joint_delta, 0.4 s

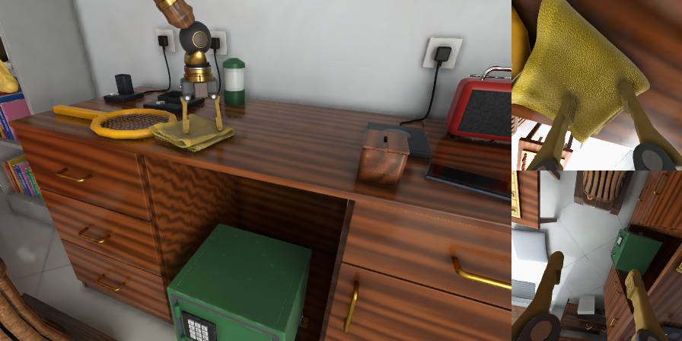R joints 116 5 76 87 116 81 -103, 428 43 977, 0 0 -100, 0 100 0, 100. L joints 125 20 -28 90 23 -34 -103, 432 501 793, 0 0 -100, 79 61 0, 70. Torso joints 320. Camera 821 -99 1043, -32 82 -48, 93 37 1

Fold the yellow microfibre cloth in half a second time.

R500499500498500501499500 L450490517413501456536500
